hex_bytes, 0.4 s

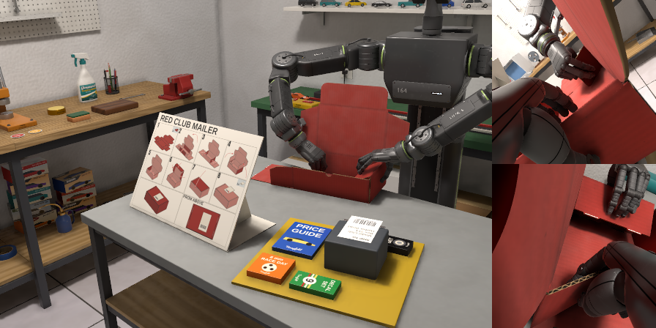R 223 620 1551, 22 94 27, 72 3 -69, 0, tips -3 46 98, 17 34 100, 6 46 105, -9 36 47, -18 36 42. L 368 590 1414, -30 94 17, 83 34 -45, 57, tips 14 -8 104, 17 -75 105, 3 -79 105, -10 -73 102, -23 -75 92. Base. Camera 645, -1 36 93, 100 4 0

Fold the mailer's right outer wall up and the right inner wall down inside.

800800800800800800FFF8008008008008008008008008008008008008008008007E685085F7218098247648087DB80180284980180183E8017FF81B7FE800838801800800800
